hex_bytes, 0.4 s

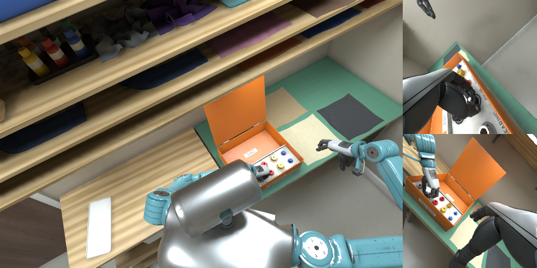R 396 915 428, 0 100 0, -55 0 83, 96, tips 15 -12 123, 21 106 124, 4 106 125. L 125 1106 430, 0 100 0, -88 0 -48, 24, tips 15 -26 124, 22 -64 125, 4 -66 125. Base. Camera 1178, -13 83 55, 99 16 0

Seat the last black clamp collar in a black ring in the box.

800800800800800800000800800800800800800800800800800800800800800800A3A80183C8017FF7BE8038007BD802800800800
